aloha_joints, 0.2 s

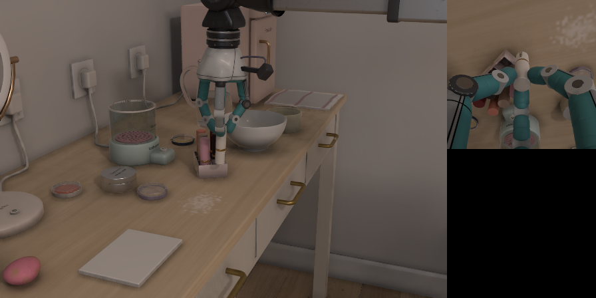R joints -38 161 166 0 -89 -54, 657 478 112, 2 2 -100, -3 100 2, 14, tips 0 -14 146, 13 8 146, -13 8 146. Torso joints 638. Camera -228 852 398, 87 -37 -32, -39 -92 0
[-0.666, 0.161, 0.166, 0.003, -1.547, -0.934, 0.10, 0.000, -0.014, 0.146, 0.013, 0.008, 0.146, -0.013, 0.008, 0.146, 0.638]

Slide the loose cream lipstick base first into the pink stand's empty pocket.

[-0.642, 0.164, 0.169, 0.000, -1.542, -0.958, 0.00, 0.000, -0.006, 0.142, 0.003, 0.001, 0.141, -0.005, 0.001, 0.141, 0.638]
